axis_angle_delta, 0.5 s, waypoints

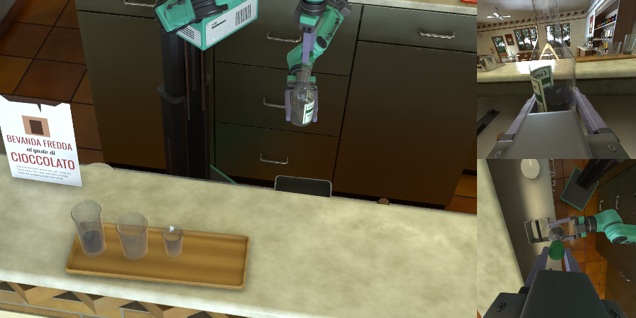R 512 -115 251, 0 1 -100, -38 93 1, 31. L 523 -128 45, 65 -75 -14, -75 -66 0, 63. Camera 1348 -1289 1328, -47 51 -72, 73 69 2

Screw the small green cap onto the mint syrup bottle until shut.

right position: 0.0 0.0 -0.7; rotation: -0.01 0.01 -1.00 52.0; gripper: 2.2
left position: -0.1 0.0 0.6; rotation: 0.37 -0.93 0.04 0.2; gripper: 5.3
